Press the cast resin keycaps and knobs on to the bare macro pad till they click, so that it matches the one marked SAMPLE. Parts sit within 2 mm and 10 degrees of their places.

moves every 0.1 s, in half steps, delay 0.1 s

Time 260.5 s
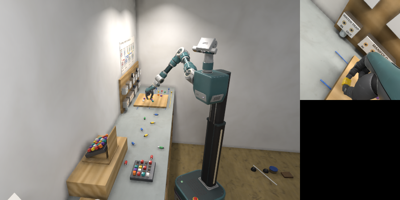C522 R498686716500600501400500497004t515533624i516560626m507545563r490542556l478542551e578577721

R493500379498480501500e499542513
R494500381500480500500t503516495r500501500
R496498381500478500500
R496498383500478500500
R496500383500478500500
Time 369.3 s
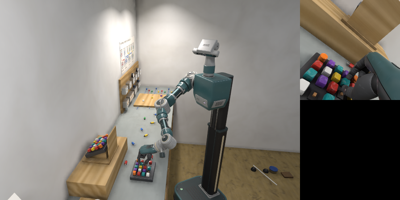C522 R486700495473596506405472516005t516532625i516560626m506544566r490541559l479540554e522642570

Rt500503499i500497499
R502500499t500499500i500501500
Rt500499500
Rt500498500i500502500
Rt500498500i500502500
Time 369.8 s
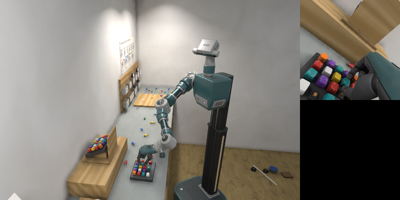C522 R486700495473596506405472516007t515530625i516561626m506544566r490541559l479540554e522642569

Rt500496500i499505500
Rt500495500i499506500
Rt500494500
Ri500506501
Rt501493501i500507501
hold
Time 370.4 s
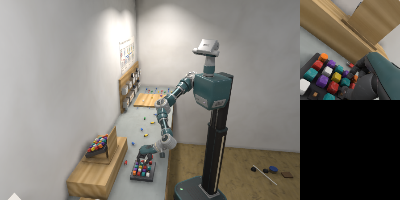C522 R486700495473596506405472516010t516529624i516563625m506544566r490541559l479540554e522642569

Rt500493501i499507501
Rt500492501i499507501
Rt500492502i500503501
Ri500497500
Rt500493502
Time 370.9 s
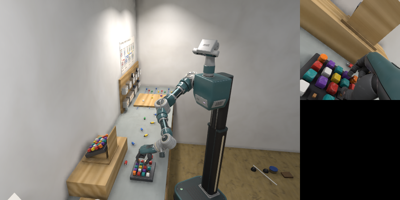C522 R486700495473596506405472516015t516527624i515570626m506544566r490541559l479540554e522642569

hold
R506500500t500492501i500498500
R506498500
R506492500500500494500t499492501
R506486500498500484500
